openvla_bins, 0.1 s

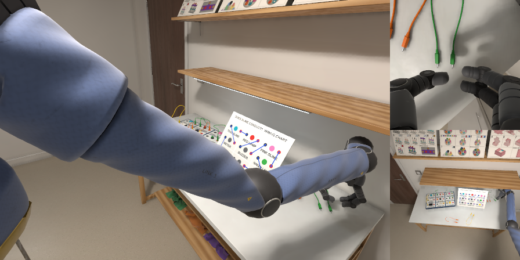R 590 299 860, -1 91 42, 94 15 -30, 21, tips 0 -23 159, 15 21 160, -15 21 160. Base. Camera 691, 1 -91 -42

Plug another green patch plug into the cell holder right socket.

125 136 128 128 128 128 35 128 128 128 128 128 128 128 128 128 128 128 128
